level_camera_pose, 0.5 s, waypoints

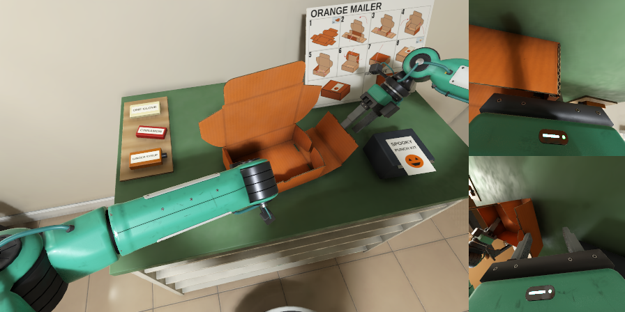R 334 537 466, -55 81 -22, 75 59 31, 65. L -3 590 321, -20 86 48, -92 0 -38, 10. Base. Camera 612, -1 83 56, 100 1 0
R583634367445581478575559531065 L499647330480586548408500462010 B500500500

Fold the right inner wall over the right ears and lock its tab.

R562634358429564472559577524070 L499649330480585549408500461009
